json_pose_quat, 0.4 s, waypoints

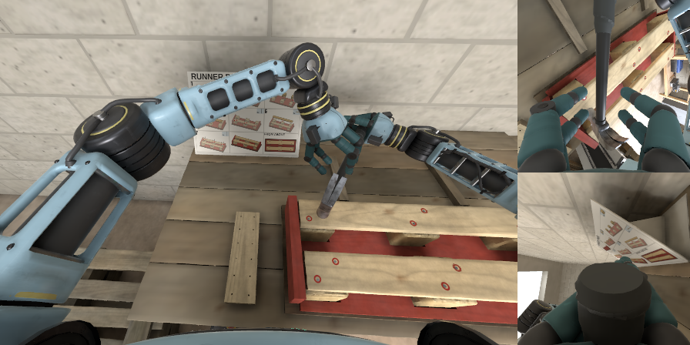R 607 -243 188, 53 85 0, 7 -4 -100, 0, tips 19 21 128, 19 31 141, -19 11 140, -19 -10 139. L 419 -182 198, -28 -50 -82, -46 -68 57, 44, tips 19 30 131, 19 -30 131, -19 -30 131, -19 29 131. Base. Head 0 50. Camera 132 -3 517, 63 0 -77, 0 -100 0
{"right": {"position": [0.607, -0.243, 0.188], "rotation": [0.672, -0.687, 0.167, -0.223], "gripper": 0.000, "thumb": [0.019, 0.021, 0.128], "index": [0.019, 0.031, 0.141], "middle": [-0.019, 0.011, 0.140], "ring": [-0.019, -0.010, 0.139]}, "left": {"position": [0.419, -0.182, 0.198], "rotation": [0.292, 0.914, -0.273, -0.067], "gripper": 0.044, "thumb": [0.019, 0.030, 0.131], "index": [0.019, -0.030, 0.131], "middle": [-0.019, -0.030, 0.131], "ring": [-0.019, 0.029, 0.131]}, "base": [0.000, 0.000, 0.000], "head": [0.002, 0.880]}

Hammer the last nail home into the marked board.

{"right": {"position": [0.607, -0.242, 0.188], "rotation": [0.673, -0.686, 0.186, -0.204], "thumb": [0.019, 0.056, 0.091], "index": [0.019, -0.027, 0.122], "middle": [-0.019, -0.004, 0.136], "ring": [-0.019, -0.011, 0.140]}, "left": {"position": [0.424, -0.147, 0.218], "rotation": [0.297, 0.935, -0.173, -0.090], "gripper": 0.060, "thumb": [0.019, 0.038, 0.131], "index": [0.019, -0.038, 0.131], "middle": [-0.019, -0.038, 0.131], "ring": [-0.019, 0.038, 0.131]}, "head": [0.000, 0.881]}
